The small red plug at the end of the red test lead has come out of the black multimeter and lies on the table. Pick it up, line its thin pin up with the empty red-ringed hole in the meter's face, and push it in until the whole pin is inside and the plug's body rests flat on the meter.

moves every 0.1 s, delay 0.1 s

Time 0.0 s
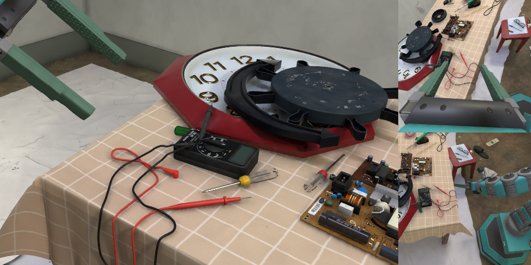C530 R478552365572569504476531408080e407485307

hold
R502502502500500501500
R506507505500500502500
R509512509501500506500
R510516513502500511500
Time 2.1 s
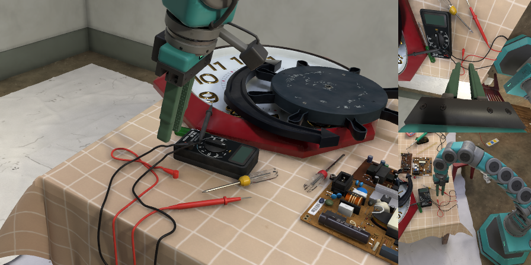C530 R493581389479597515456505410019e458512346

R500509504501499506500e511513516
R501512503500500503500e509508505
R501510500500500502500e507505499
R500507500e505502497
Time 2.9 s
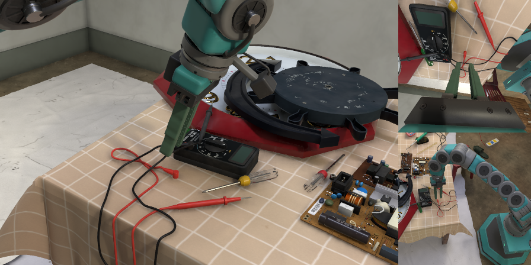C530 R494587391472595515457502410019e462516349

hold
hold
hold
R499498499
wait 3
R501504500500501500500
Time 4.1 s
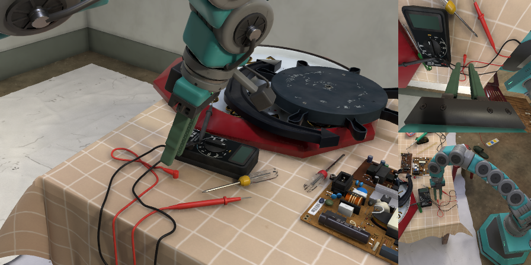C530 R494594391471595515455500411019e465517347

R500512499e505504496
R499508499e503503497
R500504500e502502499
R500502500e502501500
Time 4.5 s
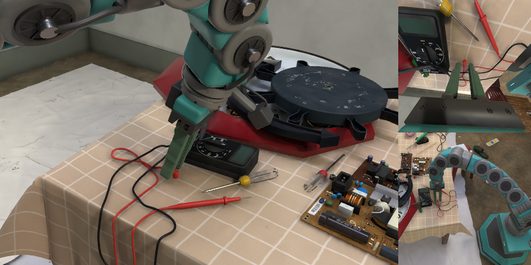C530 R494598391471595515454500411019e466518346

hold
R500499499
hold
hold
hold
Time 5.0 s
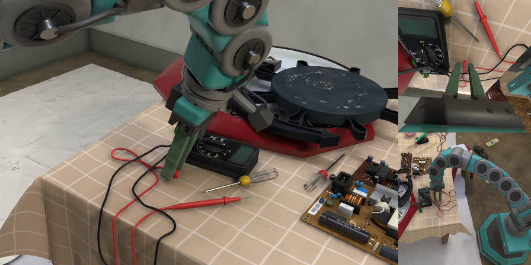C530 R494598391471595515454500411019e467518346

R501499500
R501499500500500500481
hold
hold
hold
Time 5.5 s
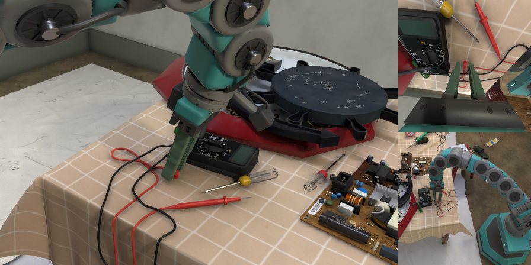C530 R494598391471595515454500411017e467519346

hold
hold
R500498499
R501494499
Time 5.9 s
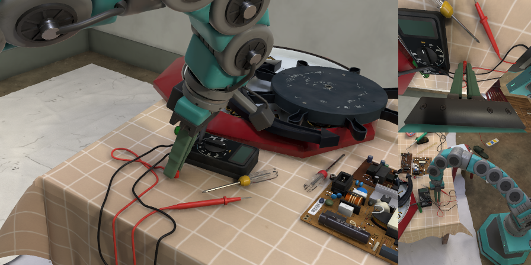C530 R494598391471595515454500411007e467519346

R503491498500500499500
R507490496501500498500
R512491493
R516494490502500498500e507497493
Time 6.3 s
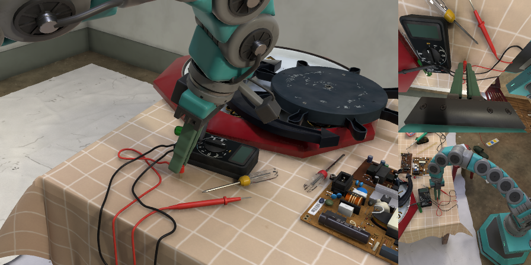C530 R498594389473595516454502411007e467517346

R517496489502499497500
R520496487503500497500
R523496487503500496500
R526495484503500495500e511499489
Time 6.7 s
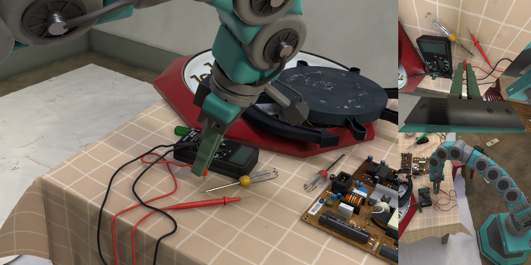C530 R506593385477595520455507411007e470517343

R527492484503500495500e513496488
R522484487503501496500e510493490
R515476493502502497500e506488493
R504476499502507499500
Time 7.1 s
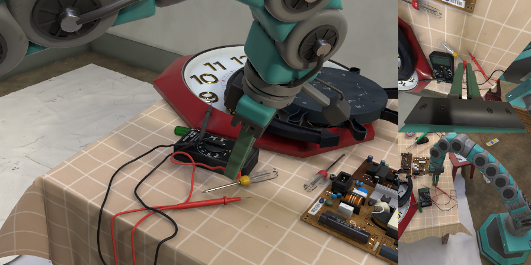C530 R517588379483596524455514412007e474515338

R495480506502513501500
R490483513501516502500
R487488517500517503500
R484492520500518503500
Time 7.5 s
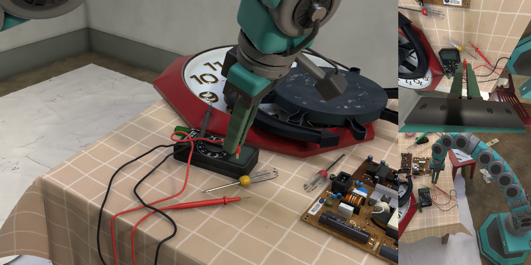C530 R514579384487595529435513425007e470508336

R482494522500518504500
R481495523499517504500
R481499523498516505500
R482501521498516505500
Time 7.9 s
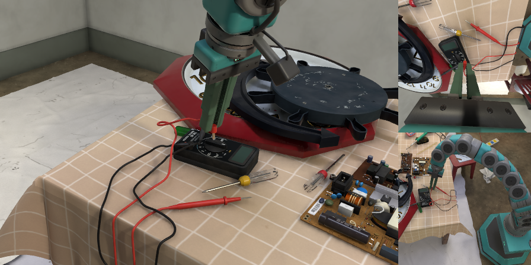C530 R507578393489595530419508443007e465505337

R485502519498515504500
R488503516498513502500
R490505512498512502500
R491505509499510502500
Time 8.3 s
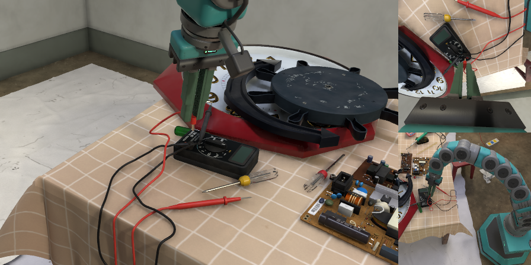C530 R500580401491596528407501464007e460503343

R493505507500508501500
R495506506500506500500
R496508505500504500500
R497508503500503500500
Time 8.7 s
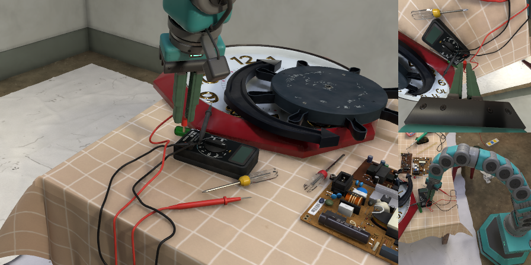C530 R497584404493596528404500473007e458504344

R499505501500501500500
hold
hold
hold
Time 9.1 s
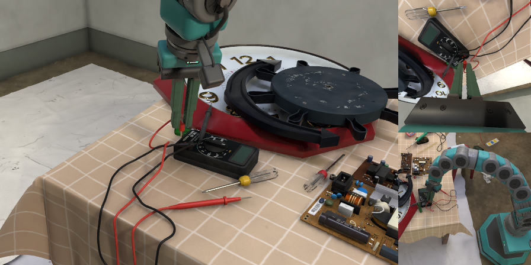C530 R497585405493596528403500474007e459504345

R500502499
R500506499
R500508500
R500508500
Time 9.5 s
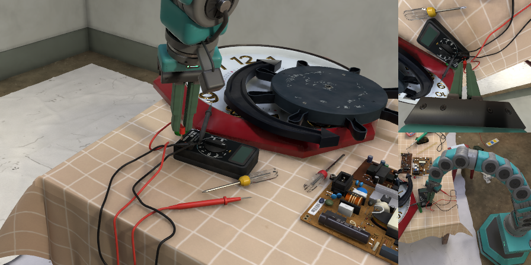C530 R497588405493596528403500474007e459505345

R499508499
R499507499
R499506499
R499505499
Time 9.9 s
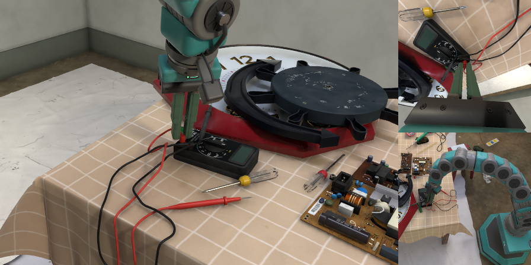C530 R497591405493596528403500474007e460506345

R500505500
R500504500
R500505500
R500506501
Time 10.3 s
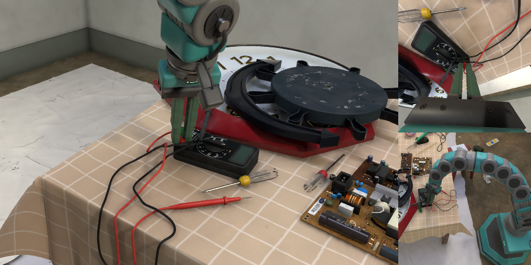C530 R497592404493596528403500474007e460507344

hold
hold
R500505501
R500504501
R500503501
hold
R499502501
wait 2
R500501501
R500500501
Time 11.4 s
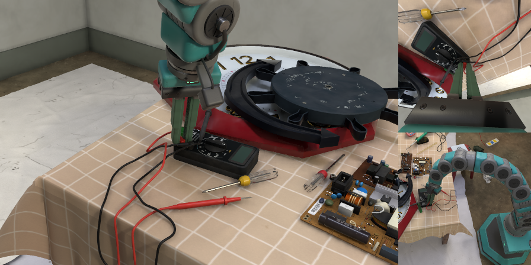C530 R497592404493596528403500474007e460507345

hold
hold
hold
R499498501
R499497501
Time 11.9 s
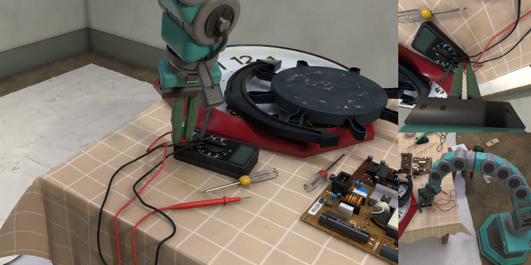C530 R497592405492596528403500474007e460507345

hold
R500497500
hold
hold
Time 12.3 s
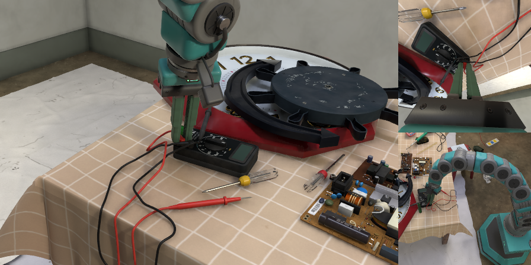C530 R497592405492596528403500474007e460507345

hold
R500500500
R500501500500500499510
R500500500500500499508
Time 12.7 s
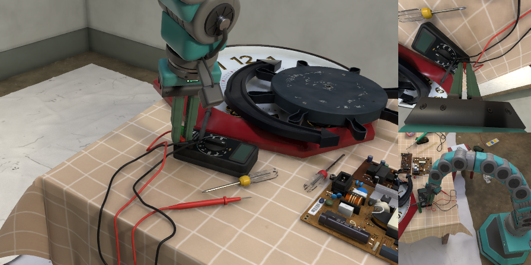C530 R497592405493596528403500474007e460507345

hold
R500499500501500500500
hold
R499495499
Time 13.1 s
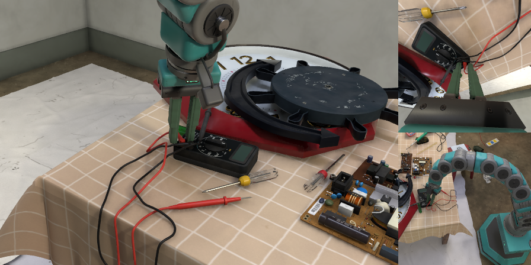C530 R497592405493596528403500474015e460507345

R499489499500500500530
R500480499500500499500
R499474499499501497500
R498472497498502492500
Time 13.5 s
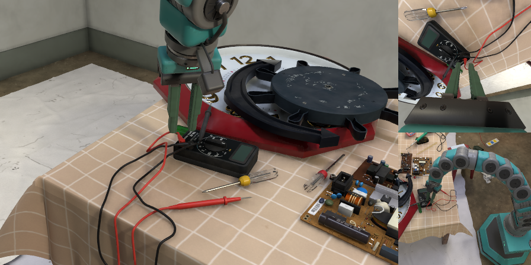C530 R497584405495596528403503475028e457503344

R498474495497503488500
R495477493497504488500
R494479491498503489500
R493484490498502491500
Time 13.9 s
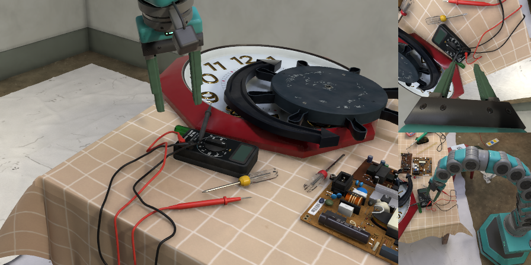C530 R496574402514596524404519479045e444493342

R492487490498502492500
R493488491499502494500
R491492492499501496500
R493494494
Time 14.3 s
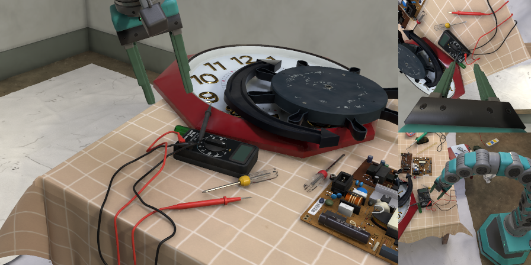C530 R492569398524594522406529481045e434489339

R496495496
R499497498
hold
hold
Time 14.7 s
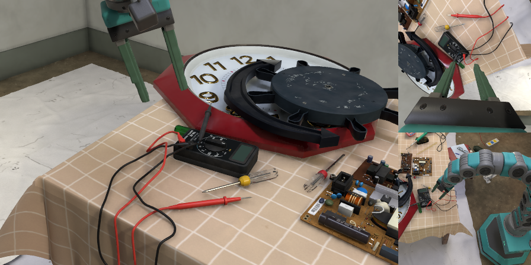C530 R491568397525594522406529481045e433488338

hold
hold
hold
hold
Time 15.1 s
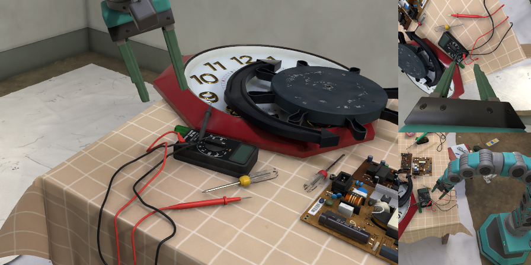C530 R491568397525594522406529481045e433488338

hold
hold
hold
hold
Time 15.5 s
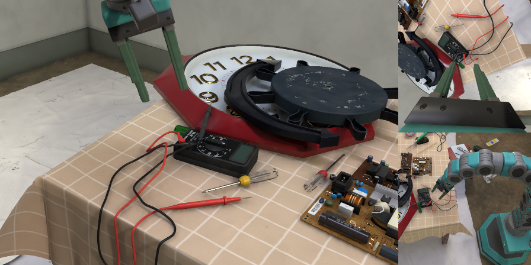C530 R491568397525594522406529481045e433488338

done
